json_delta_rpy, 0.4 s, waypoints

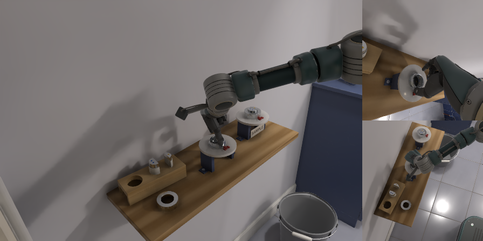R 665 -153 100, -8 -21 -98, 91 -41 1, 38, tips 15 11 125, 15 83 126, 6 44 72, -10 40 63, -21 39 58. Camera 154 361 573, 69 -52 -50, -63 -77 -7

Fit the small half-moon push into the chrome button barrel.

{"arm": {"position": {"x": -0.4, "y": 0.8, "z": 28.1}, "rotation": {"roll": -0.2, "pitch": 0.0, "yaw": 0.8}, "grip": 0.23, "thumb": {"thumb_x": 0.4, "thumb_y": 13.0, "thumb_z": -0.4}, "index": {"index_x": 0.1, "index_y": -9.7, "index_z": -0.1}, "middle": {"middle_x": 0.0, "middle_y": -0.2, "middle_z": 1.5}, "ring": {"ring_x": 0.0, "ring_y": 0.0, "ring_z": 2.6}, "little": {"little_x": 0.0, "little_y": 0.0, "little_z": 1.4}}}
